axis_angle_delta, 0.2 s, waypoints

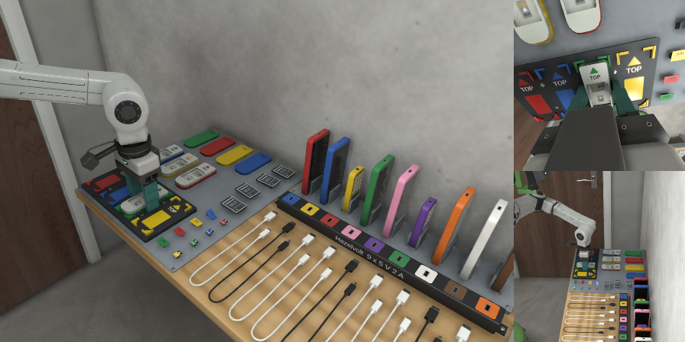R 671 187 20, 0 0 -100, 0 -100 0, 49. Base. Camera 364 -412 544, 61 54 -58, 67 -74 2

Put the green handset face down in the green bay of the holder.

position: 0.0 0.1 -0.2; rotation: 0.68 0.11 0.72 0.1; gripper: 5.5
base: 0.0 0.0 0.0
